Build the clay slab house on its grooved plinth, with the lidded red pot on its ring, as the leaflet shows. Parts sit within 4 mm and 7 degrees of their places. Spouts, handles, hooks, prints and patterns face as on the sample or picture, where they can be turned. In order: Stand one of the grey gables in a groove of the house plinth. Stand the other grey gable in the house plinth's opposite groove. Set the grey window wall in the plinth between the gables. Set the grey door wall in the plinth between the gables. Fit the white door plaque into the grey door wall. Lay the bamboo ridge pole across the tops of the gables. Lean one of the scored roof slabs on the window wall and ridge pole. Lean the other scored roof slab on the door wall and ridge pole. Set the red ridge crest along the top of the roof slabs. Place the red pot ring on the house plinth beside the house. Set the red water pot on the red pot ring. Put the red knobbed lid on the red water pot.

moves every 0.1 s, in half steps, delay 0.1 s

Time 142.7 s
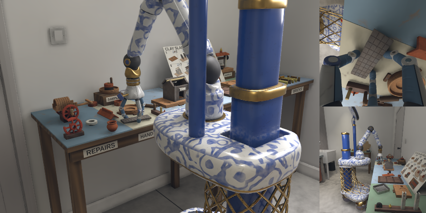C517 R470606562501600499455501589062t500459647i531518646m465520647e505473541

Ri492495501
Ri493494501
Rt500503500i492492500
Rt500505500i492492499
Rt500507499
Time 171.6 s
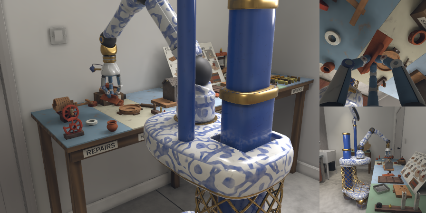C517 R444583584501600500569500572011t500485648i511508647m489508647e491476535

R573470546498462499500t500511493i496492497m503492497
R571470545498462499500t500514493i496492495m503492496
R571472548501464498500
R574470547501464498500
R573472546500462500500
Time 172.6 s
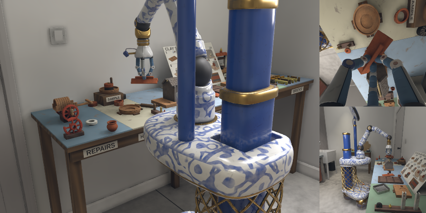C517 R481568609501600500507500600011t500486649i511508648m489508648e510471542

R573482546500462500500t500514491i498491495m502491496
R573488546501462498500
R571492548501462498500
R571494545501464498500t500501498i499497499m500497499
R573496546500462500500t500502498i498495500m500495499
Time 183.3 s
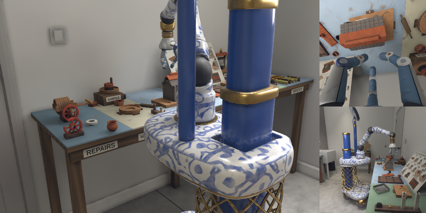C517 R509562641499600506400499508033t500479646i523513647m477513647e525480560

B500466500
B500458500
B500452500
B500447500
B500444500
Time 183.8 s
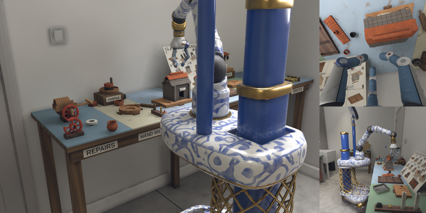C517 R526562653499600506400499508033t500479646i523513647m477513647e540480571

B500443501
B500444501
B500448500
B500453500
B500460500
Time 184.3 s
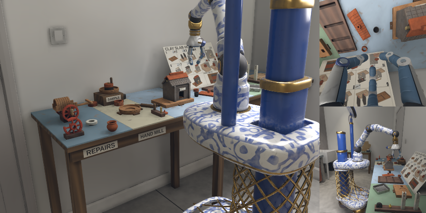C517 R549562671499600506400499508033t500479646i523513647m477513647e563480588

B500469500
B500479500
B500489500
hold
hold
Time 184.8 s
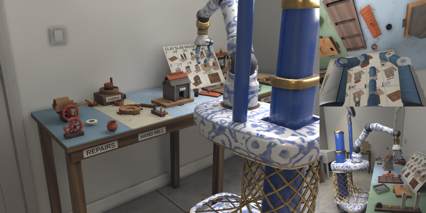C517 R558562678499600506400499508033t500479646i523513647m477513647e575480597

R498500499500498500500m501500500
R496510502500492500500t500504500i496498500m505498500
R494522505501482498500
R490532508502474497500i496498500m505497500
R487538508502466497500i496497500m505497500
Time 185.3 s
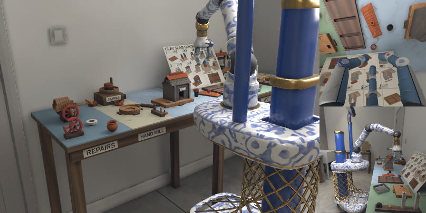C517 R557565678499600506400499499026t500482646i520512647m481511647e575481598

R486540510501464498500i496498500
R486544510502464497500t500502500i497499499m503498499
R486542510501464496500t500506497i493496496m508495496
R484542508501464496500t500499500i499499500m500499500
R486542510502462497500i500500501m498501501
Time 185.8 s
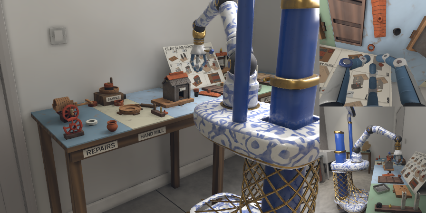C517 R553576681500600506406502467012t500486645i514508645m488507645e574485602

R486544510502462497500
R484542508502464497500t500499501
R486540510502466497500
R488534506501472498500
R492528504501478498500
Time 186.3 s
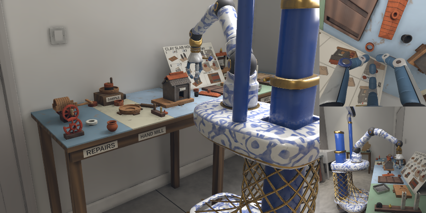C517 R550587683501600508422505438018t500483647i515509646m485509647e574491608

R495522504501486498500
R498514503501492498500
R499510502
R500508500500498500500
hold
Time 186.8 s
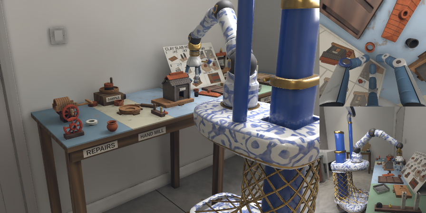C517 R548592684501600508428507431018t500483647i515509646m485509647e573494610

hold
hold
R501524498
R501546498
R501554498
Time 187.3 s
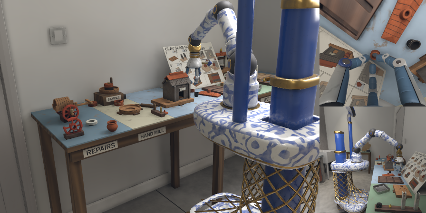C517 R549595684501600508429506430018t500483647i515509646m485509647e573494611

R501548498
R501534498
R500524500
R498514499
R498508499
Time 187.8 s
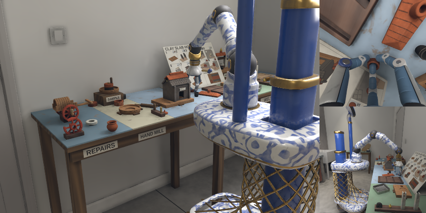C517 R549605683501600508429506430018t500483647i515509646m485509647e573499614

hold
hold
R500478500
R500452500
R494430498
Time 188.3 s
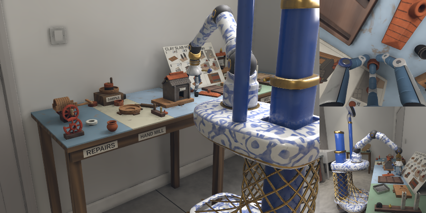C517 R549603683501600508429506430018t500483647i515509646m485509647e573499614

R485428494
R473450490
R465478490
R469498493
R482504495
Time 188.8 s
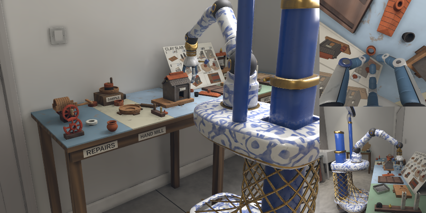C517 R543591682501600508429507430018t500483647i515509646m485509647e571493609

R491508496
hold
R500504500
hold
hold
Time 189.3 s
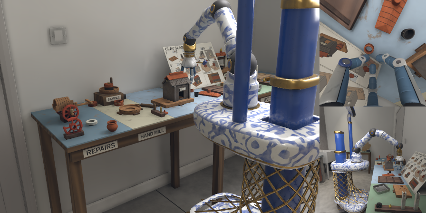C517 R541592681501600508429506430018t500483647i515509646m485509647e570493609

hold
R500492500500490500500
R503486500500480500500
R503490500500472500500
R503496500500466500500
R503500500500466500500
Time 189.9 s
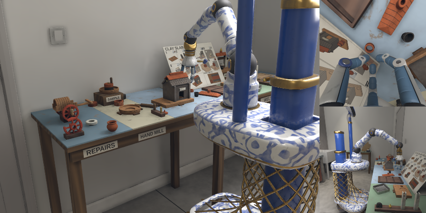C517 R541590681500600508438506422018t500483647i515509646m485509647e571492609

R504500498500474500500
R503504500500482500500
R503506500500488500500
R500506500
R498506499
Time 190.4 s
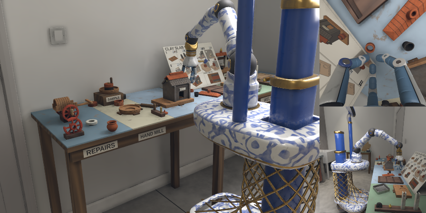C517 R542591681498600508456506410018t500483647i515509646m485509647e574493610

hold
R500502500
hold
hold
R501524498
R500546497
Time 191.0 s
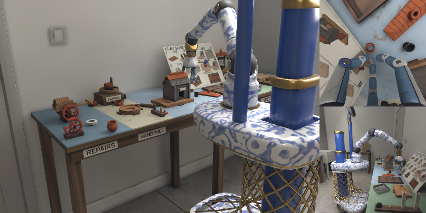C517 R542592681498600508457506410018t500483647i515509646m485509647e574493610

R498554499
R500546500
R500536500
R500524500
R500514500
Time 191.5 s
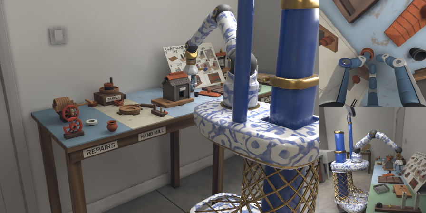C517 R542604680498600508457506410018t500483647i515509646m485509647e573498613

R500508500
hold
hold
Rt500503500i498499501m502499500
Rt500506500i496498501m504498500
Ri496498500m504498500
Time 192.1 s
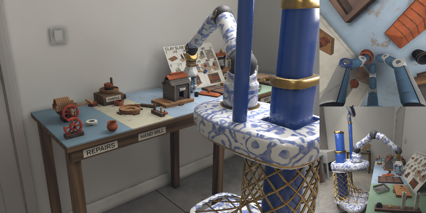C517 R542606680498600508457506410016t500484647i514508647m486508647e573499614

Rt500506500i495497500m504497500
Rt500506500i495497500m505497500
Rt500502500i500499500
Rt500506497i494496496m507496496
Rt500515491i482489488m517490488
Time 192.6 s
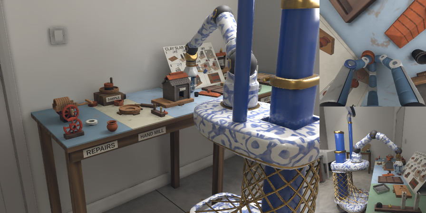C517 R542606680498600508457506410007t500490648i511506647m490506648e573499614

Rt500523485i473484478m526485478
Rt500524484i472483477m527484477
R501496498m525483478
R501474498i475482478m524483479
R498446499i476482479
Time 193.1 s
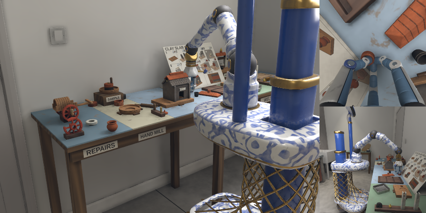C517 R542605680498600508457506410001t500492646i507507645m493506645e573499614

R491420491500504500500
R479408481500510500500
R459416461500522500500i476481479m523482480
R440432446497532500500
R433446438497536500500
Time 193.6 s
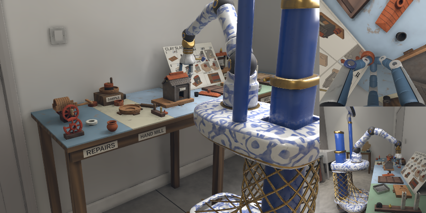C517 R536585674499600509447507416001t500492646i507506645m493506645e572489606

R433450436497538500500
R437450433497538500500
R439452430497538498500i477480479m523481480
R442452430498538499500
R443454428497538500500
